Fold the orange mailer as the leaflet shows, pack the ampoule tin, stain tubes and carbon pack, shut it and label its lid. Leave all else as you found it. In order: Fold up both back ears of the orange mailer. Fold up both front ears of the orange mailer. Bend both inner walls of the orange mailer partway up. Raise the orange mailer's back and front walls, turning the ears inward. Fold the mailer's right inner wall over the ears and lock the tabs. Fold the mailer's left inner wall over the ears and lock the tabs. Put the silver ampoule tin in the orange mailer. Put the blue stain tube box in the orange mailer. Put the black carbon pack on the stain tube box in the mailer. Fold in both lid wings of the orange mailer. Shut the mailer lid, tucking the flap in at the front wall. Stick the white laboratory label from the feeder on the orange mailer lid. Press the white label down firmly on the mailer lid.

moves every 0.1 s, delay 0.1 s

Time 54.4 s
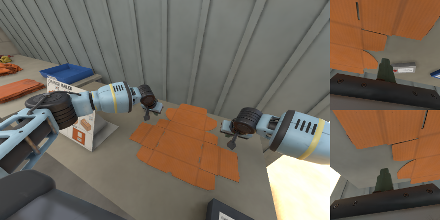C540 R582617343517590539408501539000e616552260 L486617384517590539408500539000e415555319

hold
hold
R499500500 L500500500
hold
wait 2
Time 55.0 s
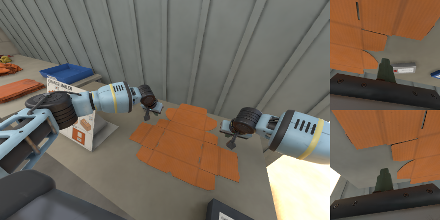C540 R582617343517590539408501539000e616552260 L486617384517590539408500539000e415555319

R494518502 L497518501
R489535505 L494535501
R490537504 L495538500e502515498
R494524504 L499525500
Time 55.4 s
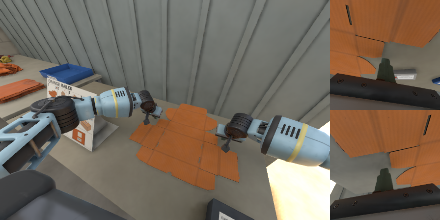C540 R579627344517591539408501539000e613556262 L484627384517591539408500539000e415559318

R496513502 L503512498
R494505501 L505504497
R493501502 L506500498
R492501503 L506500498
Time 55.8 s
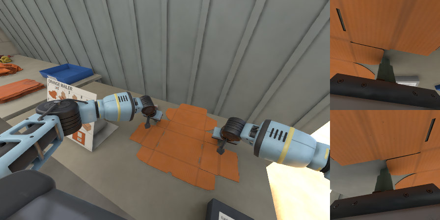C540 R578631345518590539408501540000e611560264 L485632384516590539408500539000e417561318

R492499503 L507498497
R492497503 L507496497
R492493503 L508492497
R492488503e500492501 L508488497
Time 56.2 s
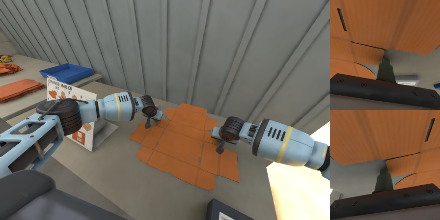C540 R577630345519590538408503540000e610559265 L485630384515591540408498538000e417561318

R491484503e500489502 L510484496
R491484503 L509485496
R498494499 L501495499
R511505495 L488506505
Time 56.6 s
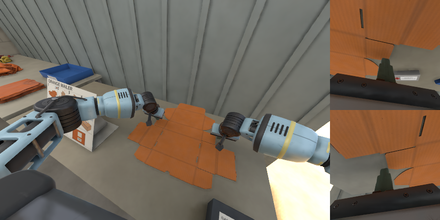C540 R575625346518590539408501539000e610556266 L487625383516590539408500539000e417559319

R510515496 L490515504
R504517499 L497517502
R497511502501500502500 L504511499499500498500
R492503503501500504500 L508503497499499496500
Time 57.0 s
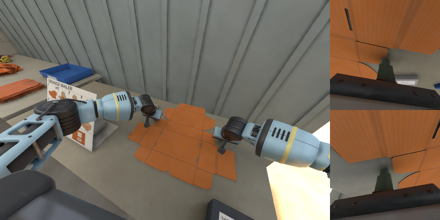C540 R578631345517590539408500539000e611559264 L484631384517591539408500539000e416561318

R493494503501500504500 L508495496499500496500
R496489502501500502500 L504490497499500498500e499493501
R498491501501500501500 L501491500499500499500
hold
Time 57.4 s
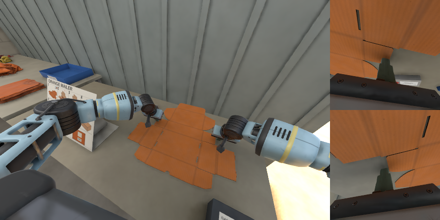C540 R575628346513590541408496539000e611559264 L487629383521590538408505539000e416561318

L500500500
hold
hold
hold
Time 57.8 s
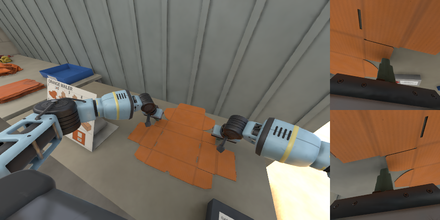C540 R575628346513590541408495539000e611559264 L487628383521590537408505539000e416560318

R501500500
hold
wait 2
R510480497499500497500 L490480504501500503500
R518462493498500495500e511476494 L482463508502500505500
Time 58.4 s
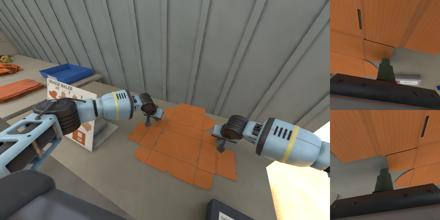C540 R576628346513590541408495539000e612559263 L487628383521590537408505539000e416560318

R514468494 L486469506
L495491500
L500500500500500501500
L501500501
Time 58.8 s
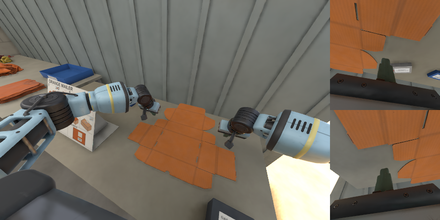C540 R580618344517590539408500539000e615552262 L482618385517591539408501539000e412555318

hold
hold
R495512502 L499513500
R491524504 L498525501
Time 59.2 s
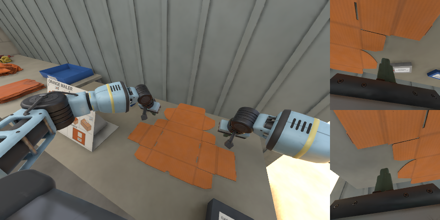C540 R580618344517591539408500539000e615552261 L482618385517591539408500539000e413555318

R489529504 L497530501
R492524504 L498525501
R494519502 L500519499e503506500
R497514501e495504503 L501513499
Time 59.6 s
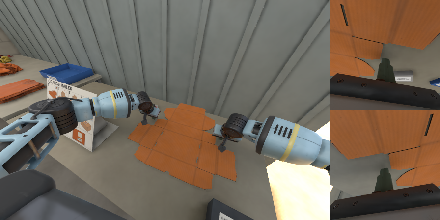C540 R577628345517591539408500539000e611558264 L481629385516591539408500539000e414560317

R497508501 L503507499
R496502502 L504503498
R495502502 L504501498
R494502502500499500500 L505500498
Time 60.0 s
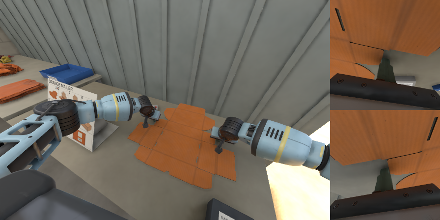C540 R576632346517590539408500539000e609560266 L482632385516590539408500539000e415561318

R493502503 L505500499
R492502503 L507500498
R492500503 L507498498
R492497503 L508495497
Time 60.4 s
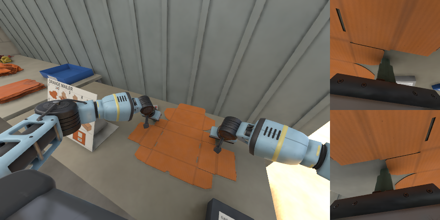C540 R575632347518590539408502540000e608560266 L482632385515591540408499538000e416561318

R492493503 L508491497
R491488503 L508488497
R490484502 L509485496
R490484502 L509485496
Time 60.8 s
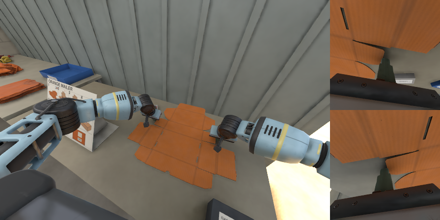C540 R575629347519590538408502540000e608559266 L483629384514591540407498538000e415560318

R498494500 L501495499
R507506497 L493507503
R508515496 L492515504
R503515499 L497516502
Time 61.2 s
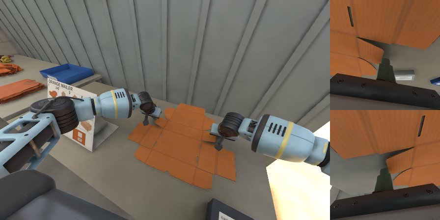C540 R575627346517590539408501539000e610558265 L482627385516591539408499539000e414559318

R496511501501500502500 L504511498499500498500
R492503503501500504500e498500502 L508503496499500496500
R493494503501500504500 L507494497499500496500
R493489503 L508490497499501497500
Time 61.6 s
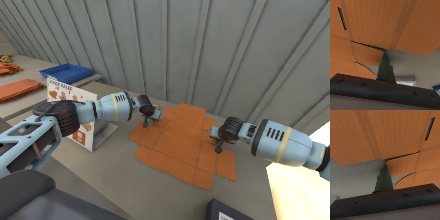C540 R575632346515591540408498539000e610560265 L482632385518590539408502538000e414562317

R493491502501499502500 L507491497499501498500
hold
hold
hold
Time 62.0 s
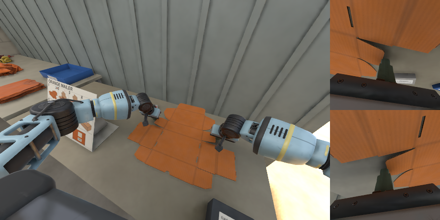C540 R574629347514590540408496539000e610559265 L483629384520590538408504538000e414561317

R494499502503499508500 L504502498
R492498502506499515500 L503504498500501500500
R491498502507499518500 L502505498
R490496502507499518500 L502505498500501500500
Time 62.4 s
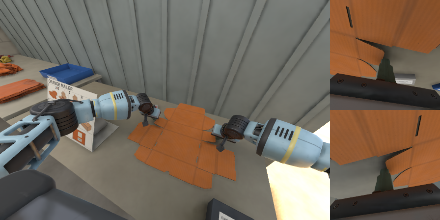C540 R574628347505590544409486539000e613560262 L483629384519590538408504538000e414561317

R488495503507498517500 L502506499
R485493504507498517500 L503505499
R477489508507499517500e504505495 L505504498e502498501
R469487511506499514500
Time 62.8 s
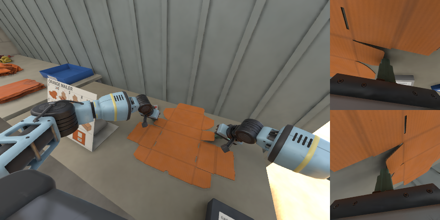C540 R572626348485584553415462536000e618564255 L481631385518590539407502538000e413562317

R466491513501499503500 L503501499
R468497513497499493500
R468504512494499487500
R477506510494500484500
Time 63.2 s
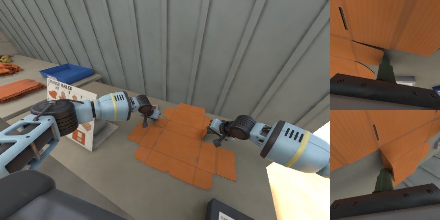C540 R559622353479581555417456534000e613563261 L482631384519590538408503538000e414561318

R482508508494500483500e465492527
R485512506494500484500e463492526
R487517506494500484500
R489521505494500485500
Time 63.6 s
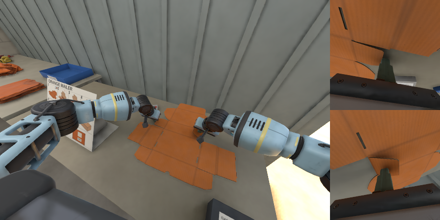C540 R550626357499589546410480538000e598561273 L482631384519590538408504539000e414561317

R494513503496500490500 L502500499
R498508500 L504498498499500499500
L506494498498500495500
L507490497496500490500
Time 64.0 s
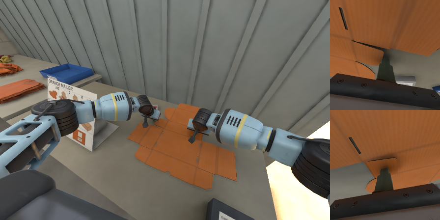C540 R548630358513590541408496538000e588561279 L482631385519590538408504538000e414561318

L508492497494501486500
L509496497492501483500
L511496496492501482500
L513494495492501482500
